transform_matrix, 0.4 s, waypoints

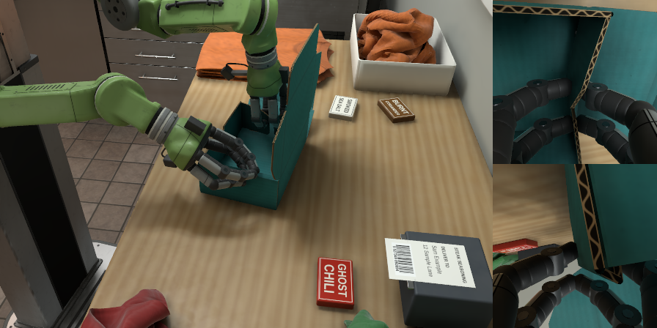R 524 -112 74, 87 4 -49, 3 99 14, 4, tips 18 -3 143, 18 18 144, -18 5 148, -18 -5 148. L 519 114 42, 14 14 -98, 1 99 14, 0, tips 17 4 146, 18 -9 141, -18 -7 139, -18 7 141. Base. Camera 709 -727 613, -22 75 -63, 96 28 0
right matrix: -0.489 0.033 0.872 0.524 0.141 0.989 0.042 -0.112 -0.861 0.143 -0.488 0.074; gripper: 0.004; thumb: 0.018 -0.003 0.143; index: 0.018 0.018 0.144; middle: -0.018 0.005 0.148; ring: -0.018 -0.005 0.148
left matrix: -0.989 0.014 0.144 0.519 0.034 0.990 0.136 0.114 -0.141 0.139 -0.980 0.042; gripper: 0.000; thumb: 0.017 0.004 0.146; index: 0.018 -0.009 0.141; middle: -0.018 -0.007 0.139; ring: -0.018 0.007 0.141
base: 0.000 0.000 0.000

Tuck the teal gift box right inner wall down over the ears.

right matrix: -0.494 0.034 0.869 0.523 0.137 0.990 0.039 -0.112 -0.859 0.138 -0.494 0.060; gripper: 0.000; thumb: 0.018 0.009 0.137; index: 0.018 0.002 0.138; middle: -0.018 -0.029 0.127; ring: -0.018 0.028 0.127
left matrix: -0.989 0.013 0.145 0.519 0.033 0.990 0.134 0.114 -0.142 0.138 -0.980 0.041; thumb: 0.017 -0.011 0.138; index: 0.018 0.003 0.136; middle: -0.018 0.004 0.134; ring: -0.018 -0.006 0.134
